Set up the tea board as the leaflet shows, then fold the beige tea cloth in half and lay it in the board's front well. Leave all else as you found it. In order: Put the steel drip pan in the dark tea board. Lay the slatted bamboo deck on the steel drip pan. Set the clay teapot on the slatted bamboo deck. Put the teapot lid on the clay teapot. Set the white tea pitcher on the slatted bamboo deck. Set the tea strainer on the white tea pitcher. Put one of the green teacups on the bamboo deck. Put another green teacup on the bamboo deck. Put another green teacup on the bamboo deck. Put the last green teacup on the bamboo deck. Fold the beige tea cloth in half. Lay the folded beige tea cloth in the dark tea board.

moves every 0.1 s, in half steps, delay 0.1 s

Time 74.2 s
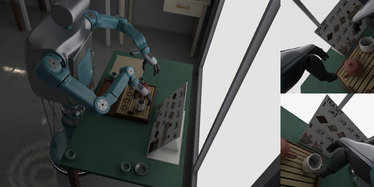C545 R522781508500600501589500454080t515499625i521594626m504594625e462741456 L534765565500600500411500545062t515492624i521415626m504415625e479725642

R503520395e467496417
R503526397e462498424
R501526398e461494428
R503526397e457490431
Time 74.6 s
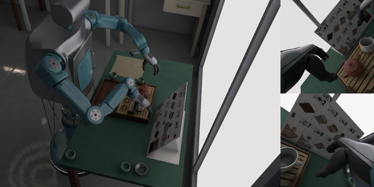C545 R523785488500600501589500454080t515499625i521594626m504594625e454740439 L534765565500600500411500545062t515492624i521415626m504415625e479725642

R503526397e458488437
R501528398e458486443
R501526398
R503524397
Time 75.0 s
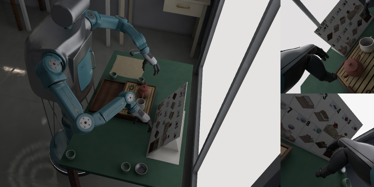C545 R523791466500600501589500454080t515499625i521594626m504594625e445737427 L534765565500600500411500545062t515492624i521415626m504415625e479725642

R503526397498498500500
R503528397
R503526397
R503526397e475480470
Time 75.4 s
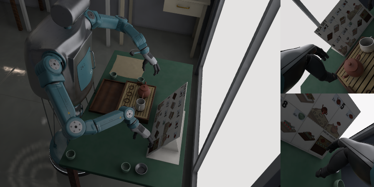C545 R524797441500600500589500455080t515499625i521594626m504594625e437734419 L534765565500600500411500545062t515492624i521415626m504415625e479725642

R501526398e481480475
R503528405
R502530420
R502534449
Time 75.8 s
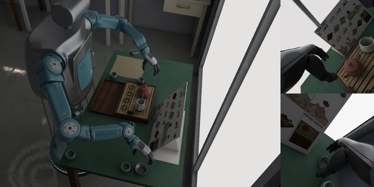C545 R524804421499600500589501455080t515499625i521594626m504594625e435731416 L534765565500600500411500545062t515492624i521415626m504415625e479725642

R501532477
R499522494
hold
hold
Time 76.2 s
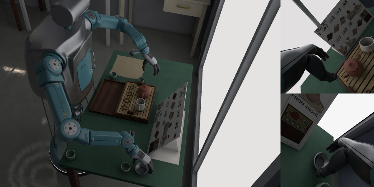C545 R524808418500600500589500455080t515499625i521594626m504594625e435733417 L534765565500600500411500545062t515492624i521415626m504415625e479725642

hold
R502514502
R502526502
R500528502
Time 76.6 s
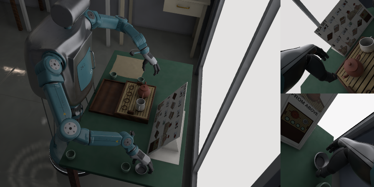C545 R524811418500600500589500455080t515499625i521594626m504594625e436734418 L534765565500600500411500545062t515492624i521415625m504415625e479725642

R500524500
R500514502
hold
hold
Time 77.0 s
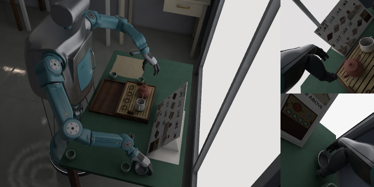C545 R524814418500600500589500455080t515499625i521594626m504594625e436736420 L534765565500600500411500545062t515492624i521415626m504415625e479725642

Rt500501500i500498500m500497500
Rt500503500i500496500m500495500
Rm500495500
Rt500503500i500496500m500495500
Rt500503500i500496500m500495500
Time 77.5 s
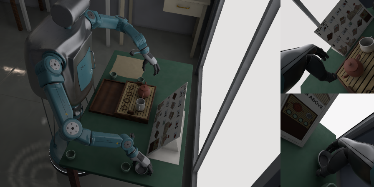C545 R524814418500600500589500455072t515502625i521590626m504589625e436736420 L534765565500600500411500545062t515492624i521415626m504415625e479725642

Ri500496500m500495500
Rt500503500i500496500m500495500
Rt500503500i500496500m500495500
Ri500496500m500495500
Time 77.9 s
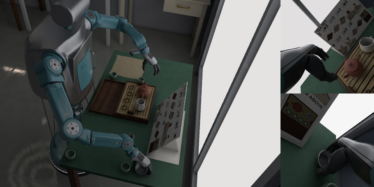C545 R524814418500600500589500455064t515505625i521585626m504583625e436736420 L534765565500600500411500545062t515492624i521415626m504415625e479725642

Rt500503500i500496500m500495500
Rt500503500i500495500m501500500
Rt500498500i500495500m500501500
Ri500495500
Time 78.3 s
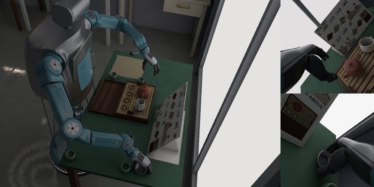C545 R524814418500600500589500455059t515506625i521580626m504581625e436736420 L534765565500600500411500545062t515492624i521415626m504415625e479725642

Rt500504500i500498500m500497500
Rt501512499i500497499m500496499
Rt501517499i500494499m500495499
R500498500t501513499
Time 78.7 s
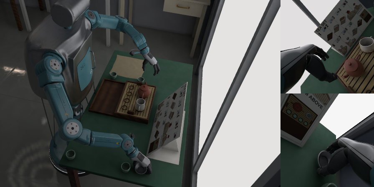C545 R524814418500600500589500455056t516509624i521579625m504580625e436736420 L534765565500600500411500545062t515492624i521415626m504415625e479725642

R500480500t500513499i499490499m500492499
R499456504
R500434520
R500422539e493470477
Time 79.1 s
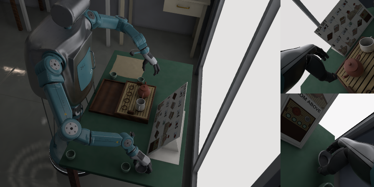C545 R524806420500600500589500455055t515508624i521578625m504579625e434733417 L534765565500600500411500545062t515492624i521415626m504415625e479725642

R499430564e501478487
R497448584500502500500e511496502
R498466598e520510516
R499480602e526516525
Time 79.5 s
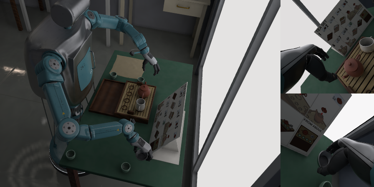C545 R524794434501600500589499454055t515508624i521578625m504579625e436731416 L534765565500600500411500545062t515492624i521415626m504415625e479725642

R499484602
R497484603
R497484603
R497486603
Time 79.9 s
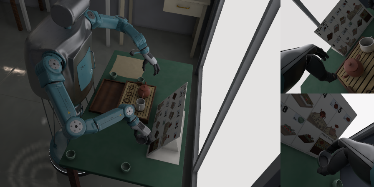C545 R523790459501600500589499454055t515508624i521578625m504579625e443736424 L534765565500600500411500545062t515492624i521415626m504415625e479725642

R499484602e541516549
R499484602e543512552
R499484602
R497484603
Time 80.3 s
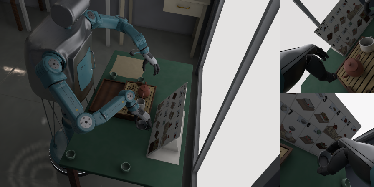C545 R523787478500600500589499454055t515508624i521578625m504579625e453740436 L534765565500600500411500545062t515492624i521415626m504415625e479725642

R497484603
R497484603
R498484600e536500576
R498484600e532496577
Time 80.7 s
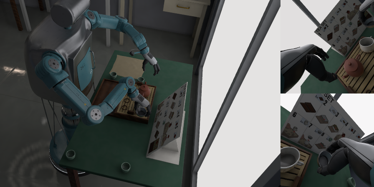C545 R522783503500600500589500454055t515508624i521578625m504579625e461741453 L534765565500600500411500545062t515492624i521415625m504415625e479725642

R497488595e526496576
R497492582
R499506555t499514500
R499518527
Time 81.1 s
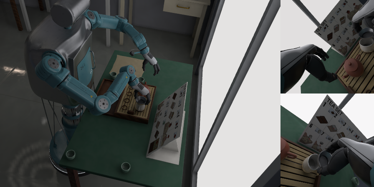C545 R522782520500600499589500454055t515508624i521578625m504579625e465741467 L534765565500600500411500545062t515492624i521415626m504415625e479725642

R500516508
hold
R500502500
hold
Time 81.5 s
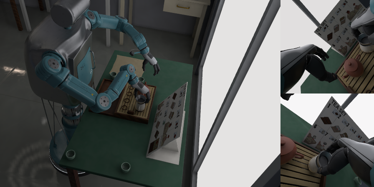C545 R522784521500600500589500454055t514508625i521578625m504579625e464742468 L534765565500600500411500545062t515492624i521415626m504415625e479725642

hold
R500504502498500500500
R503506504496500501500
R503508504
R502508502498500500500
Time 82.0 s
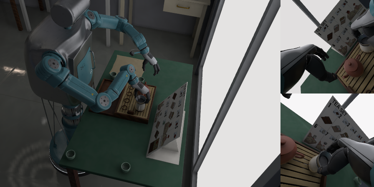C545 R522785522500600498589499454055t514508625i521578625m504579625e464742470 L534765565500600500411500545062t515492624i521415626m504415625e479725642

R500510500
R500510500
R500510500
R500510500
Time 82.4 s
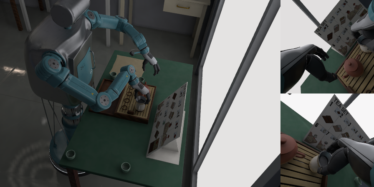C545 R522788522500600497589499454055t514508625i521578625m504579625e464742470 L534765565500600500411500545062t515492624i521415626m504415625e479725642

R500510500t501515499
R500510500
hold
hold
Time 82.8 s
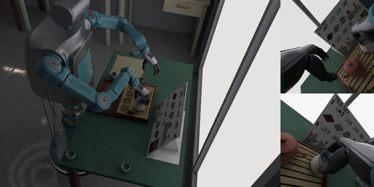C545 R523789522500600497589499454052t515510624i521576625m504579625e464743471 L534765565500600500411500545062t515492624i521415625m504415625e479725642

hold
Rt500506500i500497500m500497500 L496516511
Rt500499500i500499500m500499500 L491534526
Ri500501500m500501500 L484554542
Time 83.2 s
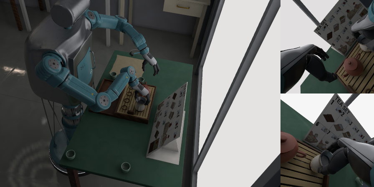C545 R523789522500600497589499454053t515509624i521577626m504579626e464743471 L533768568500600500411500545062t515492624i521415625m504415625e477725644

Rt500499500i500502500m500502500 L480568551
Rt500499500i500503500m500503500 L477578558
Rt500497500i500503500m500503500 L478580560
Rt500492500i500511500m500509500 L478580560
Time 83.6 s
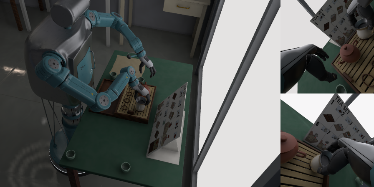C545 R522790522500600497589499454060t515506624i521580626m503583626e464743471 L528786581500600500411500545062t515492624i521415625m504415625e467724652

Rt500491500i500514500m500512500 L477578558
Rt501494500 L478572553
R500498500t501499500 L481564549
R497480496500498500500m501501500 L485548538
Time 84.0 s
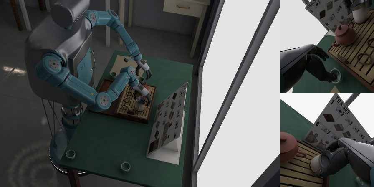C545 R522789522500600497589499454078t515499624i521593626m503593626e464743471 L524800591500600500411500545062t515492624i521415625m504415625e461724655

R492462489500492500500t500501500 L491532524
R472462463500476500500e496492429 L496516511
R452476436502462500500e477496386
R439496421502456502500e454498369
